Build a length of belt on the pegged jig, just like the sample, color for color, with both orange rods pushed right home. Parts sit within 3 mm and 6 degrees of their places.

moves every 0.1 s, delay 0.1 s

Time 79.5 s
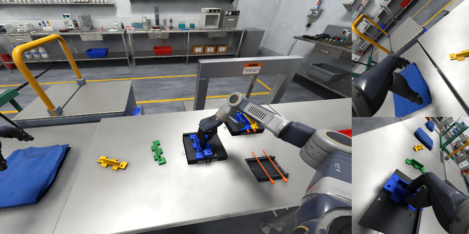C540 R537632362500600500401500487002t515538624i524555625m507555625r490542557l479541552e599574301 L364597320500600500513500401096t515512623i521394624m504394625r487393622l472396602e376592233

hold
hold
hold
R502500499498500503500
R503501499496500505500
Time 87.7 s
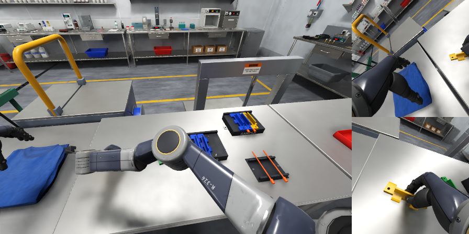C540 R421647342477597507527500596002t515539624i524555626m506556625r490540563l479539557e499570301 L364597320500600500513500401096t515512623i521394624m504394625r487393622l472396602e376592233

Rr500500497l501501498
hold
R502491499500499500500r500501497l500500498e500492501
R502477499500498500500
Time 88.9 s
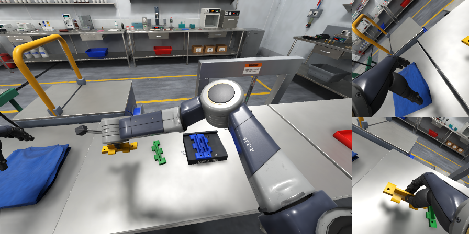C540 R439619345477597497487500599002t515538624i524555626m507556625r490542557l479541552e527547316 L364597320500600500513500401096t515512623i521394624m504394625r487393622l472396602e376592233

R547498507500481500500e558495506
R547499507499481501500e556497501
R547500508499481501500e555500497
R547499508500481500500e552504494
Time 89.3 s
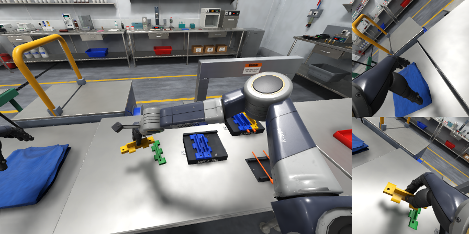C540 R459619348478597490459500591002t515538624i524555626m507556625r490542557l479541552e553544318 L364597320500600500513500401096t515512623i521394624m504394625r487393622l472396602e376592233

R546499508500481500500e549510492
R546500508500481500500e548518490
R547500508500481500500e546527488
R547499508500480500500e542532486
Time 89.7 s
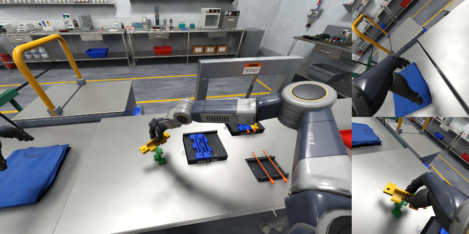C540 R479619351481597485435500576002t515538624i524555626m507556625r490542557l479541552e575548315 L364597320500600500513500401096t515512623i521394624m504394625r487393622l472396602e376592233

R547499508500480500500m499496498
R547500507501480500500
R546500507501480500500e521527487
R546500507500480499500e512520491
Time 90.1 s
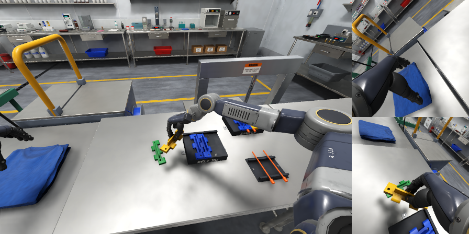C540 R499618355486597480416499555002t515538624i524555626m506556625r490542557l479541552e591561308 L364597320500600500513500401096t515512623i521394624m504394625r487393622l472396602e376591233

R546499508500480499500e507514494
R546500508500481500500e504510496
R546500507500481500500e501508498
R547500507500480500500e496503503
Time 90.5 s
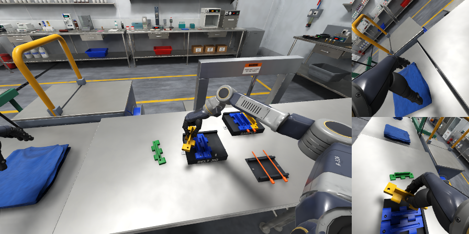C540 R519618358492597477404499529002t515538624i524555626m506556625r490542557l479541552e596568304 L364597320500600500513500401096t515512623i521394624m504394625r487393622l472396602e376592233

R547500508500480499500
R546501508501481499500
R541509506501483499500
R532523504500488499500
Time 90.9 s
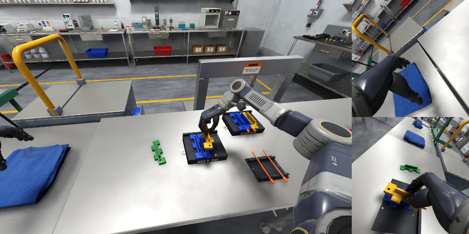C540 R540619362499597476400499501002t515538624i524555626m506556625r490542557l479541552e594569305 L364597320500600500513500401096t515512623i521394624m504394625r487393622l472396602e376592233

R519529502500493499500e489510506
R508527500e492508505
R502519499
hold
